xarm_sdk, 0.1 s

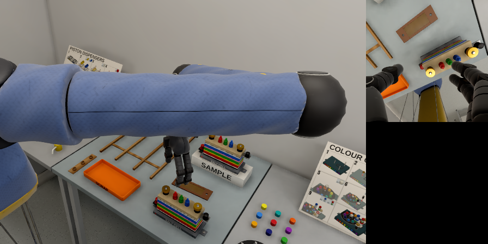R 562 -336 191, 0 1 -100, -54 -84 -1, 100, tips 0 -62 177, 15 61 178, -15 60 178. Base. Camera -131 -750 948, 72 41 -56, 54 -84 7
arm.set_servo_cartesian([562.0, -336.3, 191.1, -179.7, 0.3, -32.6])
arm.set_gripper_position(557)
arm.move_thumb(0.0, -61.7, 176.6)
arm.move_index(15.2, 60.7, 178.0)
arm.move_middle(-15.2, 60.3, 177.7)
base.move(0.0, 0.0, 0.0)

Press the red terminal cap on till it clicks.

arm.set_servo_cartesian([580.1, -348.7, 198.6, -179.8, -0.1, -23.6])
arm.move_thumb(0.0, -61.1, 176.2)
arm.move_index(15.2, 60.8, 178.1)
arm.move_middle(-15.2, 60.0, 177.6)
base.move(0.1, 0.0, 0.0)
